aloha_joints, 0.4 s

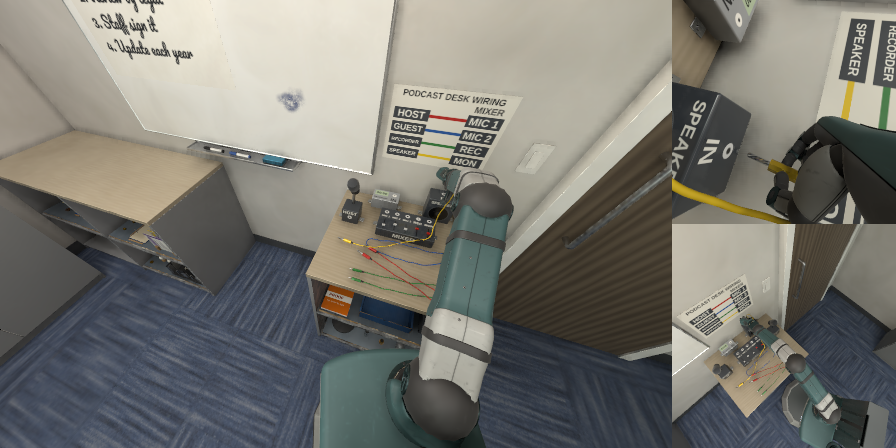R joints 23 55 67 -6 -66, 800 -346 202, 34 -75 -57, 92 40 3, 1, tips 18 36 105, 18 59 107, 6 45 63. Torso joints 659. Base. Camera 19 171 790, 67 -1 -74, -2 -100 0
[0.407, 0.955, 1.176, -0.105, -1.153, 0.01, 0.018, 0.036, 0.105, 0.018, 0.059, 0.107, 0.006, 0.045, 0.063, 0.659, 0.000, 0.000, 0.000]

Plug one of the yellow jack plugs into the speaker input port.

[0.405, 0.967, 1.234, -0.201, -1.211, 0.00, 0.019, 0.047, 0.099, 0.020, 0.047, 0.101, 0.006, 0.045, 0.063, 0.659, 0.000, 0.000, -0.001]
